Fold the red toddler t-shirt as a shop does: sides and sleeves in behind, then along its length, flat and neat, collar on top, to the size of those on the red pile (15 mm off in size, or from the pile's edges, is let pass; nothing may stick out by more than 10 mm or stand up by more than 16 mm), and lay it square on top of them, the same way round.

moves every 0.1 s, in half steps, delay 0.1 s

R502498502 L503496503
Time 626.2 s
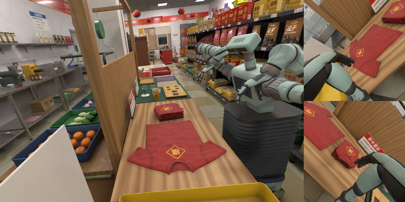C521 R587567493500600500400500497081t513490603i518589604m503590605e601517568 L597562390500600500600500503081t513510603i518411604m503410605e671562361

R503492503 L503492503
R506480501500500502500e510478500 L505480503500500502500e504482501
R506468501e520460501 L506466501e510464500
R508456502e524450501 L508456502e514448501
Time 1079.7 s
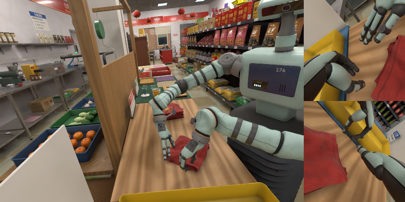C521 R503609381501600504496504400024t546587562i522618585m503629586e538564466 L524609354508599512585487550022t513478604i517444605m503443605e605571323

R497494477506524499500
R497494477504522499500i500499500
R499494479502520498500i501502497
R502494484502516498500
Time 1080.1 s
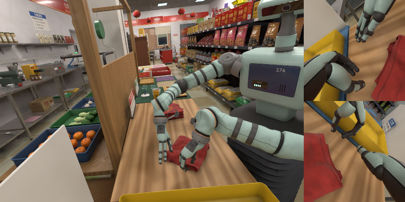C521 R501608377504600507479508403023t546587562i522617586m503629586e537562461 L524609354508599512585487550022t513478604i517444605m503443605e605571323

R503494488502512500500
R504496493
R503496497500502500500
hold
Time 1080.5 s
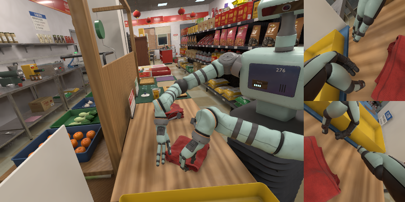C521 R502608375504600508474509404024t546587562i522618585m503629586e537561459 L524609354508599512585487550022t513478604i517444605m503443605e605571323

hold
hold
Rt505497501i500500499m500499500
Rt518480513i498493507m500493507
Rt516455528i497482514m500480514
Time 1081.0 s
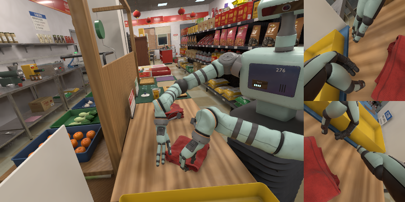C521 R501608375505600508473509404026t553583565i522615587m503627588e537561459 L524609354508599512585487550022t513478604i517444605m503443605e605571323

Rt494433538i496478515m500473516
Rt456423530i497479512m500472512
Rt452442515m500481506
Rt468466502m500488502
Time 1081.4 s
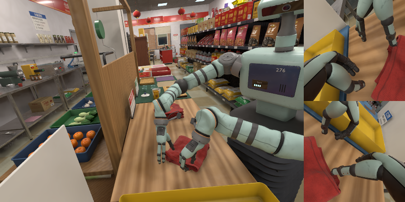C521 R501608375505600508473509404077t529503606i518591603m504595605e537561459 L524609354508599512585487550022t513478604i517444605m503443605e605571323

hold
Rt493499499i500498500m500497500 Lt500502500i500498500m500499500
R504498501t494508500i500493501m500493500 L504498501t500507500i500493500m500493500
R506500501t496512500i500489501m500488500 L505498503t500513500i500487500m500487500
